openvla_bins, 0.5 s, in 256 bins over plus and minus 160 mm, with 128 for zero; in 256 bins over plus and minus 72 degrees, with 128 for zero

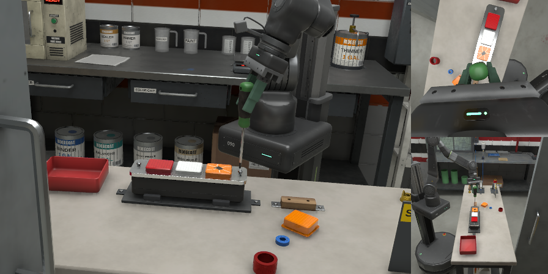R 88 -73 1050, -42 88 23, -26 -36 90, 32. Base. Camera 546, 5 -93 -36

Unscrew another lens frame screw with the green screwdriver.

127 129 127 124 222 164 0 128 128 128
